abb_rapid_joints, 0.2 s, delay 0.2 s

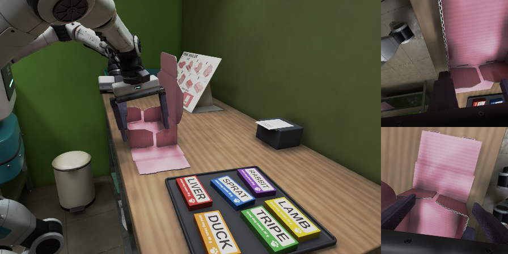R joints 134 28 -129 105 -64 63 158, 476 -142 68, 19 2 -98, -97 13 -19, 128. L joints 117 16 -113 92 -43 52 136, 423 -80 70, -10 -49 -87, 98 -21 0, 0. Torso joints 266. Base. Camera 224 -789 358, 51 78 -37, 85 -53 5
T_ROB_R: MoveAbsJ [134.1,28.5,-129.3,105.3,-64.5,62.8,158.2], vmax, fine, tool0;
T_ROB_R: g_MoveTo 127.9;
T_ROB_L: MoveAbsJ [117.0,16.1,-113.3,92.5,-42.7,51.7,135.9], vmax, fine, tool0;
T_ROB_L: g_MoveTo 0.0;
Set_torso [265.6];
Set_base [0.0,0.0,0.0];

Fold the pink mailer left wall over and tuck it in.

T_ROB_R: MoveAbsJ [131.5,27.5,-129.3,102.3,-61.9,64.3,156.7], vmax, fine, tool0;
T_ROB_R: g_MoveTo 116.9;
T_ROB_L: MoveAbsJ [117.0,16.0,-113.3,92.2,-42.6,51.9,135.9], vmax, fine, tool0;
Set_base [-0.1,0.0,0.0];
